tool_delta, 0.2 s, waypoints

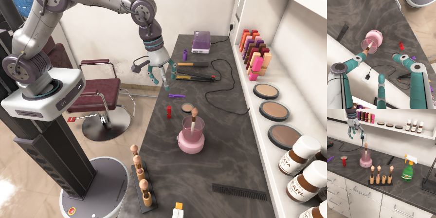R -4 338 516, 22 97 -2, -14 5 99, 60, tips 0 -42 123, 29 17 123, -29 17 123. Camera 654, -2 67 74, 100 3 0

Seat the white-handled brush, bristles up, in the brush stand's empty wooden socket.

R460473526504492485489t500511500i498498500m502498500
